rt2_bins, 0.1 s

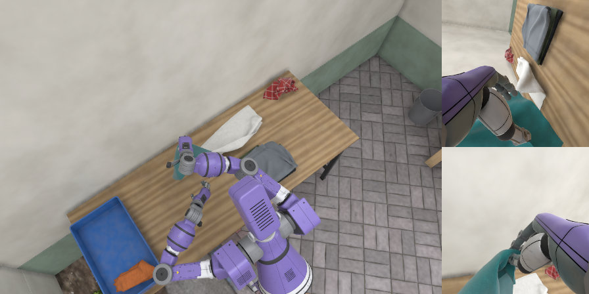R 653 56 482, 38 -6 -92, 76 -55 35, 0, tips 15 44 123, 22 58 127, 3 55 126, -13 49 122. L 478 106 268, 72 1 -70, -3 100 -2, 66, tips 15 -7 125, 21 -87 126, 4 -87 125, -12 -88 121. Base. Camera -87 275 1983, 37 -22 -90, -59 -80 -5

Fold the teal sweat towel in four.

0 128 128 128 128 128 128 255 128 128 128 128 128 128 128 128 128 128 128 128 134 121 132 129 128 128 89 128 127 128 128 128 128 128 129 128 128 129 128 128 128 128
